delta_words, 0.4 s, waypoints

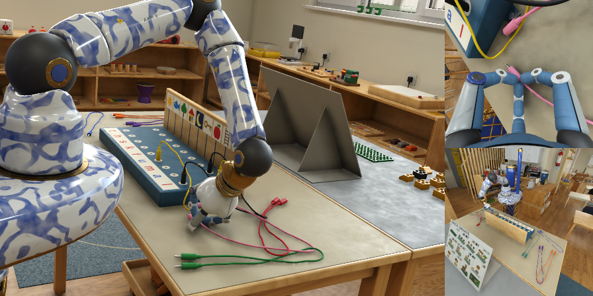R 1 495 1019, -37 80 48, 49 61 -63, 6, tips 0 -11 132, 11 5 133, -8 4 133. Base. Camera 1244, 4 30 95, 99 -12 0

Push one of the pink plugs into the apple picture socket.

R up 25 near 1 tipaway 0 close 6t500504498i493497496m507497495 B500500500
